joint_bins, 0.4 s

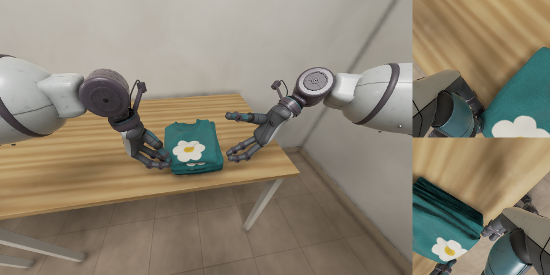R joints 138 75 -105 124 136 -60 128, 562 -149 960, -4 100 -8, -20 -8 -98, 119, tips 21 -13 152, 30 127 154, 6 130 155. L joints 137 50 -99 127 99 -78 153, 573 62 886, -14 -69 -71, -15 -69 71, 0, tips 15 -57 150, 29 -69 156, 5 -64 153. Torso joints 294. Base. Head -10 42. Camera 256 -14 1250, 73 -13 -67, -17 -98 0

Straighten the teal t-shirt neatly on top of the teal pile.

137 121 122 119 122 120 129 198 128 139 129 128 117 128 128 116 128 129 128 128 128 128 128 128 0 128 128 128 128 128 128 128 128 128 127 128 128 128 128 128
